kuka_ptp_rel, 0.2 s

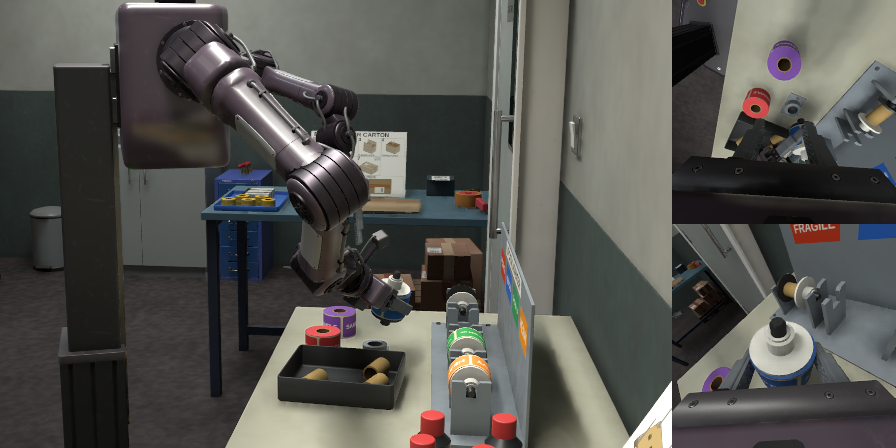R joints 43 45 -108 105 31 -25 -108, 448 -28 114, 70 52 -49, 44 -85 -28, 67. L joints 77 53 -95 118 -62 -6 61, 389 104 206, 1 -33 -94, 100 0 1, 48. Torso joints 921. Base. Camera -73 -1640 614, 24 95 -20, 97 -25 0

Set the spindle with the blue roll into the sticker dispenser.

R: PTP_REL {A1 -1.49, A2 0.48, A3 2.47, A4 -0.29, A5 0.22, A6 0.17, A7 7.28}
R: GRIP(57.5)
